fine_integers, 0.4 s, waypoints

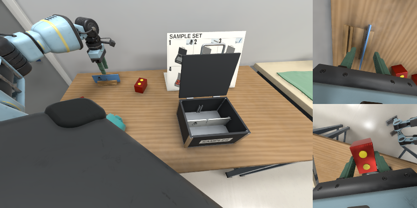R 416 -297 264, 6 5 -100, -94 33 -4, 50. L 462 623 101, 0 -2 -100, -76 -65 1, 48. Base. Head 36 50. Camera 176 45 467, 52 38 -77, 59 -81 0
41558,-29719,26355,-17779,24971,64,4975,46168,62282,10133,28397,-13093,134,4824,0,0,0,6277,8727

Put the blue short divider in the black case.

41538,-29695,26506,-17777,24967,62,3976,46623,61847,5069,28404,-13085,174,2984,-2,1,3,6250,8720
